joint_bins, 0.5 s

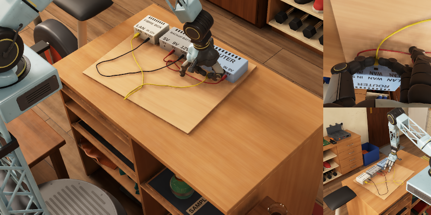R joints 2 60 -22 102 -112 -26 2, 718 -199 41, 17 4 -99, -22 98 0, 7, tips 0 -18 159, 30 95 176, 0 12 160, -30 94 177. Torso joints 636. Camera -302 -1199 1380, 42 54 -72, 73 -68 -8

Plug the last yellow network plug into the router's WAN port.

123 131 123 122 122 123 137 0 128 130 127 128 128 128 128 126 126 128 128 128 128
